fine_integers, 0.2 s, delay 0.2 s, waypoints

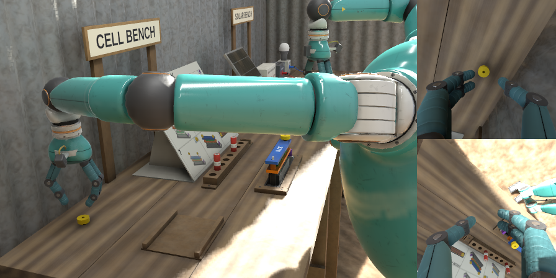R 378 -342 1043, 0 0 -100, -85 53 0, 38, tips 0 -28 145, 12 27 146, -12 27 146. L 617 400 914, 0 0 -100, 80 60 0, 41, tips 0 29 145, 12 -28 147, -12 -28 147. Base. Camera -141 905 1322, 58 -76 -31, -80 -59 -4
37793,-34223,104331,15199,-27479,69,3794,0,-2780,14547,1152,2740,14644,-1151,2708,14614,61691,39997,91385,14100,28019,5,4062,0,2933,14540,1151,-2839,14673,-1152,-2839,14684,0,0,0

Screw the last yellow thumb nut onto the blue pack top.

37806,-34240,104320,15195,-27481,61,3748,0,-2711,14500,1152,2783,14637,-1151,2748,14607,61694,39998,90085,14134,27942,-24,4070,0,2873,14535,1152,-2848,14667,-1151,-2848,14678,-35,-28,0
